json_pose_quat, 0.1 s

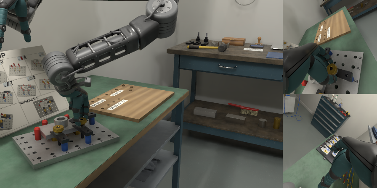R 634 -48 370, 0 0 -100, 100 0 0, 96, tips 15 -12 123, 21 106 124, 4 106 125, -13 107 122. L 418 6 87, 0 1 -100, 99 11 0, 36, tips 16 -21 124, 23 -72 126, 6 -71 126, -10 -41 59. Base. Camera 1220 391 471, -92 -21 -32, -22 97 1
{"right": {"position": [0.634, -0.048, 0.370], "rotation": [0.000, -0.707, -0.707, 0.000], "gripper": 0.096, "thumb": [0.015, -0.012, 0.123], "index": [0.021, 0.106, 0.124], "middle": [0.004, 0.106, 0.125], "ring": [-0.013, 0.107, 0.122]}, "left": {"position": [0.418, 0.006, 0.087], "rotation": [0.004, -0.669, -0.744, -0.006], "gripper": 0.036, "thumb": [0.016, -0.021, 0.124], "index": [0.023, -0.072, 0.126], "middle": [0.006, -0.071, 0.126], "ring": [-0.010, -0.041, 0.059]}, "base": [0.000, 0.000, 0.000]}

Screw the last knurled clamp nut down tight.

{"left": {"position": [0.417, 0.007, 0.086], "rotation": [0.002, -0.465, -0.885, -0.002], "gripper": 0.037, "index": [0.023, -0.073, 0.126], "middle": [0.006, -0.072, 0.125], "ring": [-0.010, -0.040, 0.065]}}
